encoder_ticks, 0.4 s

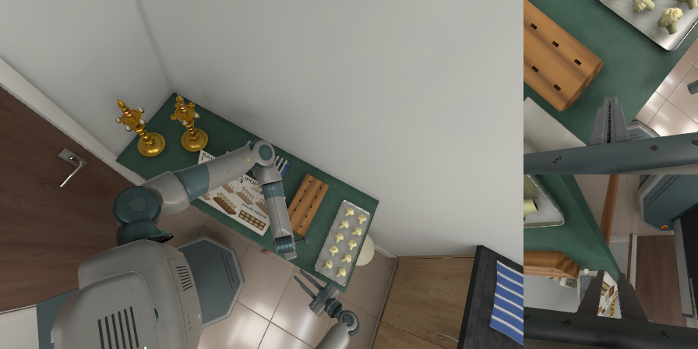R joints 29 30 -35 81 94 -89 91, 515 -122 84, -31 76 -57, -92 -38 0, 26. L joints 71 19 -108 108 48 -75 97, 526 26 67, 26 -1 -97, -5 -100 0, 2. Torso joints 860. Base. Camera 284 30 1227, 19 29 -94, 93 -35 9
2375,2387,1649,2965,3122,1035,3088,26,2850,2266,816,3276,2595,1197,3152,2,860,0,0,2048

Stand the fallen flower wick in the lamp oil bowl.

2375,2387,1648,2965,3121,1036,3088,26,2970,2318,850,3406,2702,1164,3089,0,860,0,0,2048
